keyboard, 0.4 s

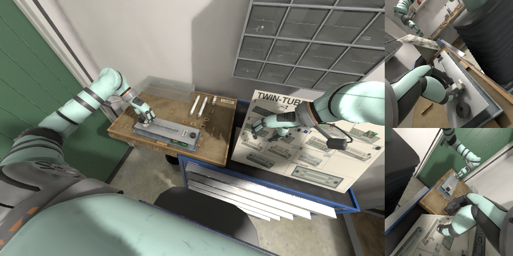R 230 354 227, 0 100 0, -92 0 40, 32, tips 12 17 104, 20 62 105, 5 62 105. L -208 448 380, 1 100 -7, -95 3 30, 8, tips 13 -29 104, 20 -49 105, 4 -49 104. Base. Head 18 52. Camera 1498, -1 80 60, 100 1 0

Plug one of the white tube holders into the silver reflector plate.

L> d1 f2 k2 j1 x8
